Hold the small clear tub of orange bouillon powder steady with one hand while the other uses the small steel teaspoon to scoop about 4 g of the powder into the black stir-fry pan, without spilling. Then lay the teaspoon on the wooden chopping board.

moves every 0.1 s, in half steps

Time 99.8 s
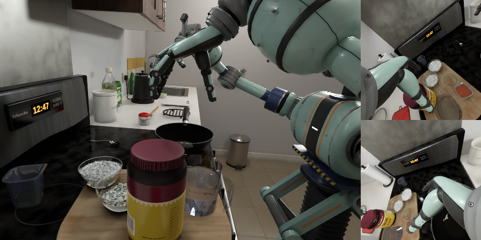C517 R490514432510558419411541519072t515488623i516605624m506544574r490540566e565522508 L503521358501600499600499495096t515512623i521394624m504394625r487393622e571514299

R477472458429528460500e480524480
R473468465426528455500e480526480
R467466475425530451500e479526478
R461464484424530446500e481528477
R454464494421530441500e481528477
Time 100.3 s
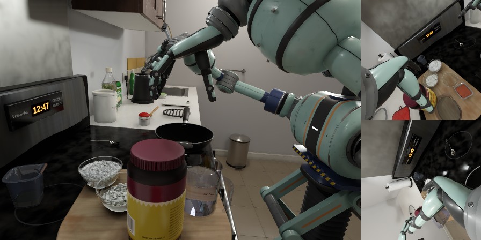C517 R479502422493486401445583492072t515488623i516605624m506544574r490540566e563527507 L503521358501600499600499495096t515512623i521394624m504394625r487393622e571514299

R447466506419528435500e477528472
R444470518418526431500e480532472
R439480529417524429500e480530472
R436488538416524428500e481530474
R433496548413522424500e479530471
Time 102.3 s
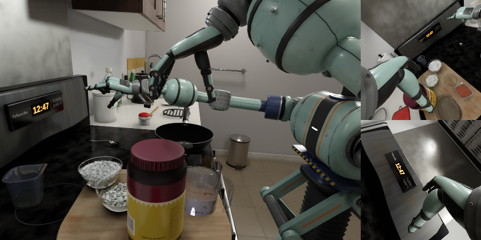C517 R422547453420559512442431455072t515488623i516606624m506544574r490540566e553546490 L502521358501600499600499495096t515512623i521394624m504394625r487393622e571514299

R519574489464514464500e486506456
R522570489468514466500e492508459
R522562486471512469500e491506457
R522552486475510471500e492506454
R523544488478508476500e491506460 Le488504511
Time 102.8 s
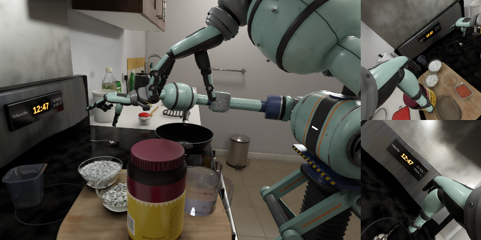C517 R425565450442581499420443481072t515488623i516606624m506544574r490540566e552548486 L502521358501600499600499495096t515512623i521394624m504394625r487393622e571513299

R525536490483508480500e493508463
R523526491487506485500e492508464
R520518490490504490500e492506464
R516512496495502494500e493506466
R515504497e491504467
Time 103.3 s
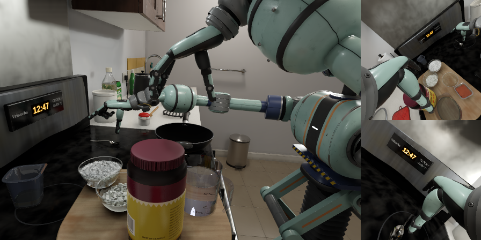C517 R428571448450586494414450489072t515488623i516606624m506544574r490540566e551548485 L503521358501600499600499495096t515512623i521394624m504394625r487393622e571513299

hold
R512496499500500500500
hold
hold
R514508492t500503501i500497501
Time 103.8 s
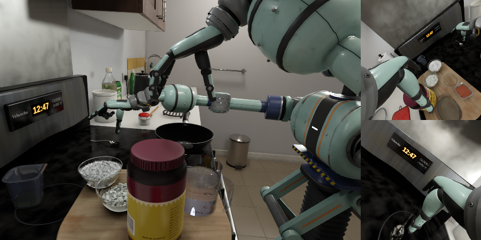C517 R428571447451587494414450489072t515488623i516605624m506544574r490540566e551548485 L503521358501600499600499495096t515512623i521394624m504394625r487393622e571513299

R518522484t500507502i500493502
R519536482500502500500t500510501i500490501
R517540483t500511501i500489501
R515536487t500510499i500490497
R513526493t500508495i500496500
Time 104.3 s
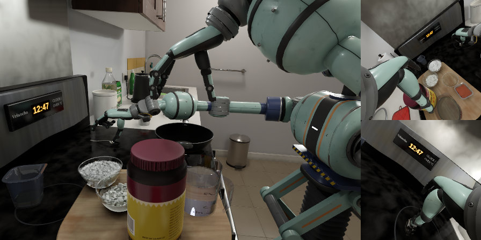C517 R429579444451587494414450490051t515501625i516591625m506544574r490540566e551553485 L503521358501600499600499495096t515512623i521394624m504394625r487393622e571513299

R512516499t500503499i500496496
R512506499t500502497i500498498
Rt500506502i500492499m500500499r500500499
Rt499500500i499500498m500499500
Rt500502501i500498500
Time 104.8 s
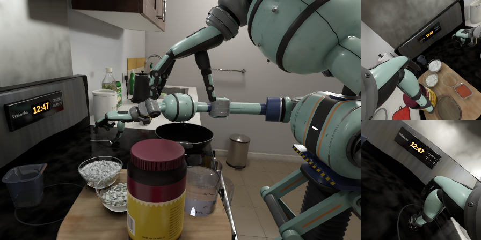C517 R429582444451587494414450490042t515507623i515585622m506543574r490540566e552554485 L503521358501600499600499495096t515512623i521394624m504394625r487393622e571513299

Rt500508500i500493499m500500498r500500498
Rt500498498i500502499m500501500r500500501
R512498499t500500501i500500499r500500501
Rt500504500i500496499m500500498r500500499
Rt500498498i500503500m500500501r500500501
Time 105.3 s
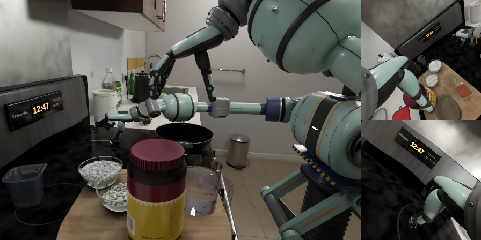C517 R430582444451587494414450490036t515512623i515580621m506544573r490540565e552554485 L503521358501600499600499495096t515512623i521394624m504394625r487393622e571513299

Rr500500501
Rm500500502r500500501
R510500500t499497499
R510504500
R512506499
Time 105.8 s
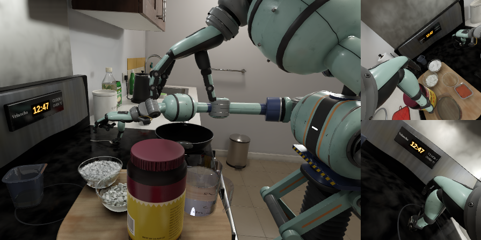C517 R430582444451587494414450490044t515506620i515587621m506544574r490540566e552554485 L503521358501600499600499495096t515512623i521394624m504394625r487393622e571513299

R512508499
R510508500
R510510500t501500500
R510510500t499500500
R510498500
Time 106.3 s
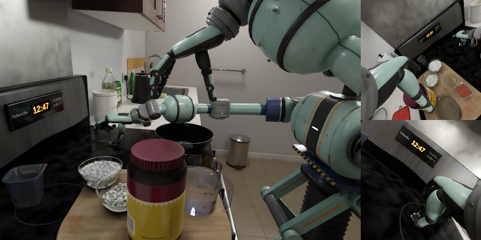C517 R430584444451587494414450490042t515509620i515587621m506544574r490540566e552555485 L503521358501600500600499495096t515512623i521394624m504394625r487393622e571513299

Rt499498500
Rt501498500
hold
Rt500499500
Rt501500500
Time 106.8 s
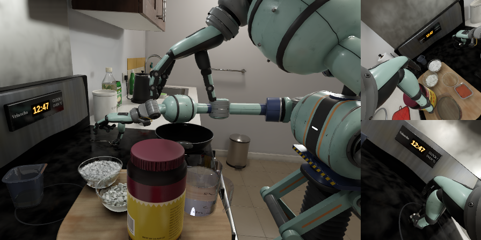C517 R430583444451587494414450490044t515506620i515587621m506544574r490540566e552555485 L503521358501600499600499495096t515512623i521394624m504394625r487393622e571513299

hold
R510500497 L503500500
R510502497
R515504494500502500500t499500500
R523504491500510500500t499499500
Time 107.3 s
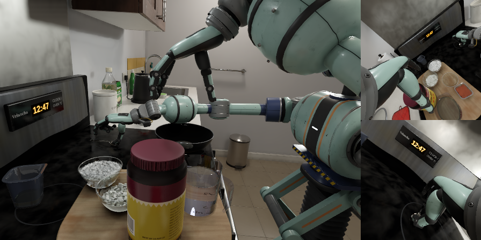C517 R430584443450587495414450491042t515508620i515587621m506544574r490540566e552556485 L503521358501600499600499495096t515512623i521394624m504394625r487393622e571513299

R532504482500520497500
R537504476500528497500
R542504472500532497500t500497500
R543504471499532496500t500496500
R545504470499532496500
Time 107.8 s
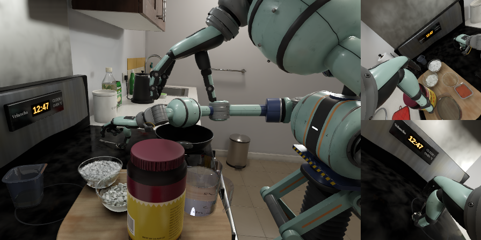C517 R439584437453588507413453514042t514509620i515587621m506544574r490540566e551557483 L503521358501600499600499495096t515512623i521394624m504394625r487393622e571513299

R546504472499532496500t501495500
R546504472499534496500t501495500
R546504472499534496500t502495500
R548504471499532496500t502495500
R546502472499532496500t502495500
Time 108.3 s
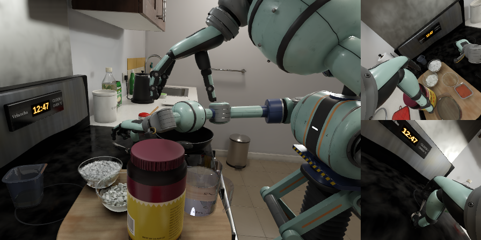C517 R451585431461590518419457540043t515507620i515587621m506544574r490540566e550557474 L503521358501600499600499495096t515512623i521394624m504394625r487393622e571513299

R546502472499534496500
R549502472498534497500t501495500
R551502471498532497500
R549502472498532497500t500497500
R546502474498530497500t500498500
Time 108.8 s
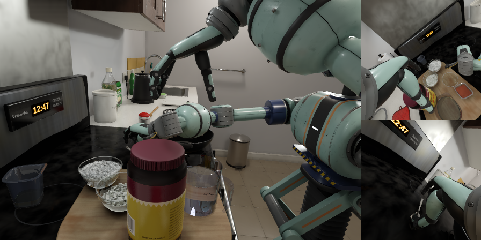C517 R462585424470592525433461563045t516505620i515587621m506544574r490540566e550557460 L503521358501600499600499495096t515512623i521394624m504394625r487393622e571513299

R539500479498526497500t500499500
R529500486500516497500
Rt499500499
R507500500500502500500t499501499
Rt499501499
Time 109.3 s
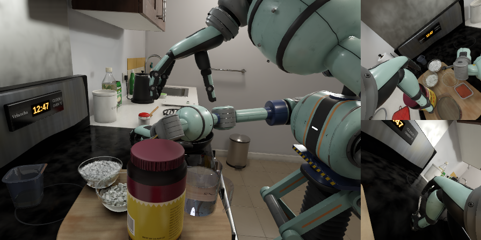C517 R467585421474593528439462569045t515506619i515587621m506544574r490540566e551557454 L503521358501600499600499495096t515512623i521394624m504394625r487393622e571513299

R506498501t500501500
Rt500500501 Lm500501500
Rt500500501 L504498499i498500500m500515500r500508501
Li496500500m500547485r500538496
Li495500500m501555465r502563471
Lm502542453r502554450
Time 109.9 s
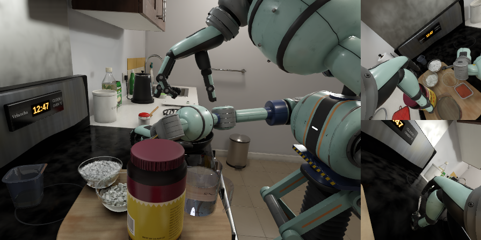C517 R467585421474593528439462569044t515507620i515587621m506544574r490540566e551557454 L503521358501600499600499495076t515512623i517395624m505447601r488447606e571513299

Li498500500m502518464r503528454
Lr501505473
hold
Lr500499495
R506488501t500504495i500497495 L487500507494506502500t500497501i500503501
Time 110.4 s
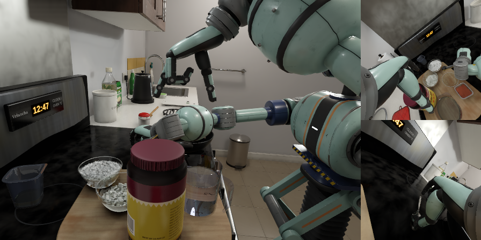C517 R467585421474593528439462569044t515507620i515587621m506544574r490540566e551557454 L502521358500600499600499494072t515512623i515395624m506457575r490460567e571513299

R504472502t500507489i500494489e500472483 L460502519486520505500t500493501i500507501
R501460504499492498500t501510488i501491488e496460498 L436504534477532506500t500490501i500510501
R500458510496478495500t501510492i501491492e492456530 L422504539473538507500t500489500
R498470514495462489500t502510496i501490497 L422508542471540511500t500495500i500506500
R497484517493452487500t501508499 L433512541472542513500t500495500i500505500
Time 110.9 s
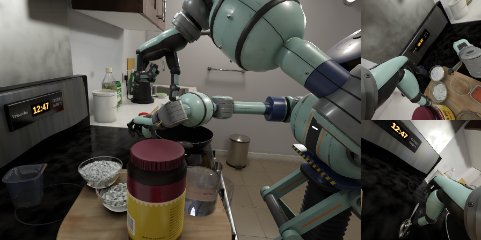C517 R466577423474594521424467556022t516521607i517572608m506544574r490540566e549548463 L483523366491597479593501464053t515500624i516407625m506457575r490460566e562512311

R496500515492446486500t501505498i501495498m500500499r500500499e501492576 L449520539473542517500t500495501i500506501m500500499e472512543
R495502514492444486500t499496500i500499500m501500500r501500500 L464524536474542519500t500487501i500512501m500500497r500500498e475522533
R495498514494444485500t500498500i500498500m501500500r501500500 L480530534475542520500t499499500i499500500m500500499r500501500e475530520
R495502514496444484500t500500501i500498501m500500501r500500501 L493538535478542521500t500502499m500500501r500500501e481536504
R493500515496444484500t501503500m499500500 L506540533479542522500r500500501
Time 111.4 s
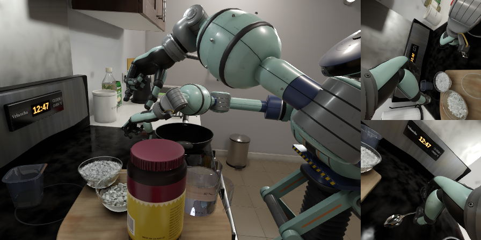C517 R464577425479598506404479517019t517522607i517569608m507544574r491540566e551547483 L475529375467588466575503434045t515494625i515412626m506457573r490460566e558516315

R495502514498442484500t500502499i500497499r499500500 L517546530479542522500
R495500514498440484500t501509497i502491496m500500497r500500498 L524550527480542524500
R492500513500440483500t500501500i500501500m501500500r500500499 L535554524481542526500
R492500513503440483500t500501500i500501500m500500501 L546558519484540526500
R495502511504438485500t500498501i499505502r500500501 L556562516486540525500
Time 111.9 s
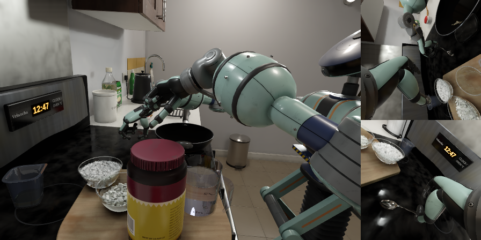C517 R461578429495600499409495459013t517527606i518566607m506544574r490540565e552548489 L482544382433569472540502408048t515496624i515410625m506457575r490460566e561526304

R500510510503446488500 L564562510489536523500
R502528506504462492500 L566558507492532520500e526546454
R505530504502480496500 L567554504494530519500e528544457
L567552501496526518500e530546459
R507500503500498500500 L566552499497524517500e530544463
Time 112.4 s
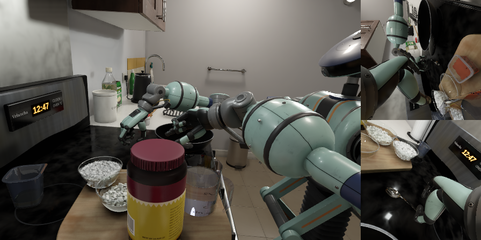C517 R461583430500600500421500439014t517527606i517568608m506544574r490540566e551550484 L498559384416553490513501401048t515496624i515410625m506457575r490460566e570538290

L566550499497524517500
L563548499496524515500
R504496499 L557544501498522514500
L542532500498516511500
L522514499
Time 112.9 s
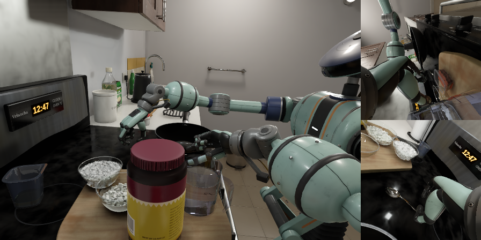C517 R460583430501600500421501438014t517527606i517568608m506544574r490540566e551550484 L512569385409542505495500400048t515496624i515410625m506457575r490460566e580547281

hold
L501498502
hold
R508502501500502500500 L500506500t500503500i501498500
R511510502500504500500 L498520497
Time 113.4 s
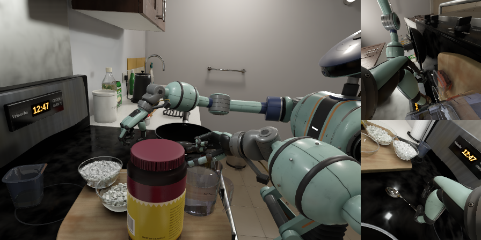C517 R461584430501600500421501439014t517527606i517568608m506544574r490540566e551550484 L511570385409542505495500400050t515498624i515409625m506457575r490460566e580547281

R511518502501506502500 L496532498500502500500i500498500
R510520503501506502500 L496538498
R508518501500504500500e498504484 L499540498
R507514500e496504478 L502538499
R506512501e493506473 L502532499
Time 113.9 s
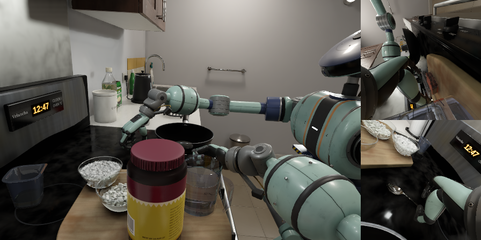C517 R461589431500600500419500442014t517527606i517568608m506544574r490540566e552552487 L510580384409542506494500400052t515499624i515407625m506457575r490460566e581553281

R507516500 L503528500
R506512501 L503520500
L503508500
hold
hold
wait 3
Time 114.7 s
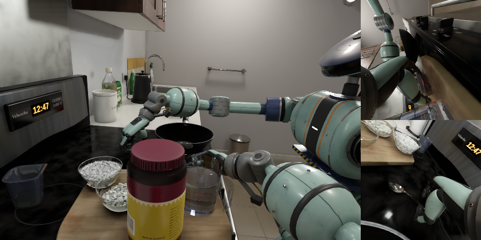C517 R461591431500600501419501442014t517527606i517568608m506544574r490540566e552554487 L510583384409542506494500400052t515499624i515407625m506457575r490460566e581555281

L504498499
hold
hold
hold
R506500501
R506504501
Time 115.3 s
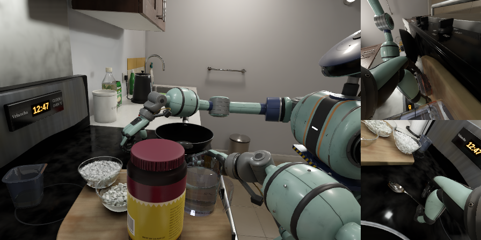C517 R461591431500600500419501442014t517527606i517568608m506544574r490540566e552554487 L510583384409542506494500400052t515499624i515407625m506457575r490460566e581555281

R506506501
R506508501
R506508501
R506508501
R507498500
